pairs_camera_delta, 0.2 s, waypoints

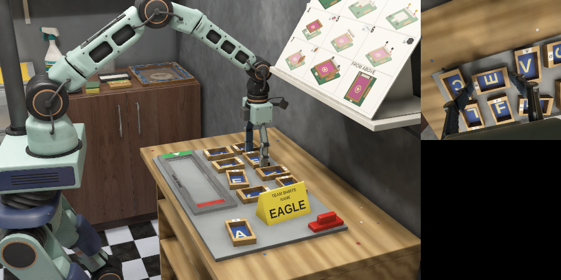R 144 46 1559, 1 91 42, 34 39 -86, 98. Camera 723, 0 -91 -41

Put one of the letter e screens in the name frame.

position x=+0 y=+1 z=+0 grip=-14
